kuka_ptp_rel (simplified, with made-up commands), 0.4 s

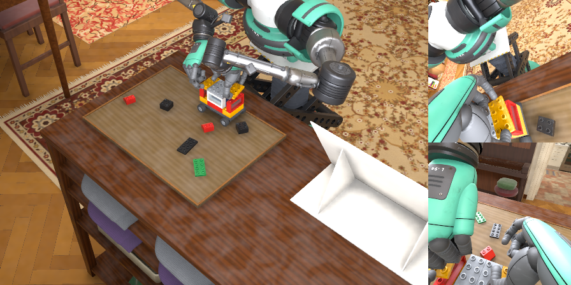R joints 120 26 -90 119 61 -58 102, 455 148 946, -6 52 -85, 97 24 8, 23, tips 16 20 106, 16 74 108, 6 43 74, -10 40 66, -21 39 60. L joints 119 60 -86 104 137 -112 -99, 407 220 952, 1 -1 -100, 91 42 0, 36, tips 15 -12 111, 15 -81 112, 7 -45 63, -10 -43 56, -22 -41 51. Torso joints 124. Base. Camera 1163 1217 1969, -40 -59 -70, -82 57 -1

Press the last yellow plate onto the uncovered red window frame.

R: PTP_REL {A1 -0.15, A2 -0.08, A3 -0.14, A4 -0.06, A5 -0.17, A6 0.08, A7 0.06}
R: GRIP(22.8)
L: PTP_REL {A1 0.73, A2 -3.85, A3 -1.85, A4 0.34, A5 -0.64, A6 -2.31, A7 -6.94}
L: GRIP(20.6)
SET_torso({t1 0.9})
